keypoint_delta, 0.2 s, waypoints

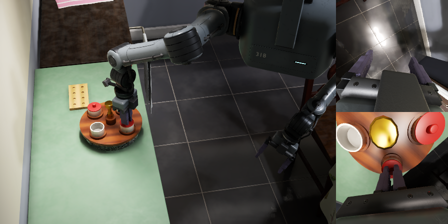R -151 1228 1293, 0 100 0, 48 0 88, 12. L 396 1404 1242, -45 89 -12, -82 -35 46, 94. Base. Camera 2193, 0 68 74, 100 0 0

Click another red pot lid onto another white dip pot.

R500500500489499481510500519 L500500500 B500500500
